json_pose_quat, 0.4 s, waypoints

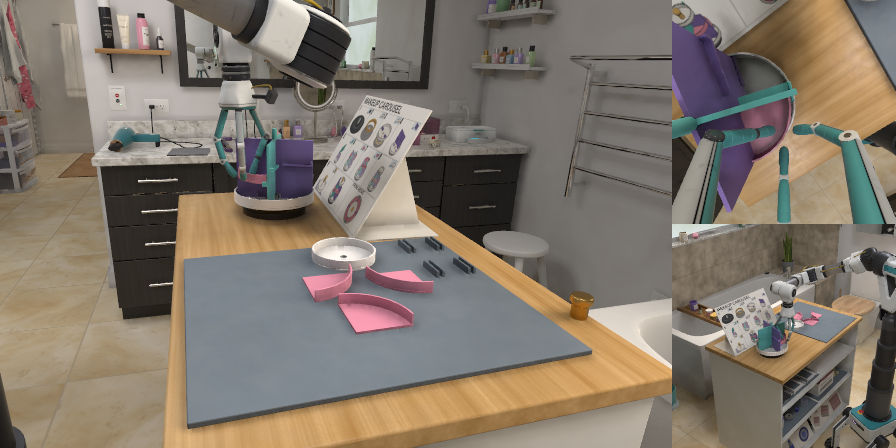R 534 -285 975, 2 -3 -100, -75 67 -3, 31, tips 0 -22 199, 19 11 199, -19 11 199. Base. Camera -497 -625 1219, 94 11 -32, 13 -99 3
{"arm": {"position": [0.534, -0.285, 0.975], "rotation": [0.004, -0.409, 0.912, -0.016], "gripper": 0.031, "thumb": [0.000, -0.022, 0.199], "index": [0.019, 0.011, 0.199], "middle": [-0.019, 0.011, 0.199]}, "base": [0.000, 0.000, 0.000]}

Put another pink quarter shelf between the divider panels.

{"arm": {"position": [0.534, -0.286, 0.986], "gripper": 0.027, "thumb": [0.000, -0.020, 0.200], "index": [0.017, 0.010, 0.200], "middle": [-0.018, 0.010, 0.199]}}
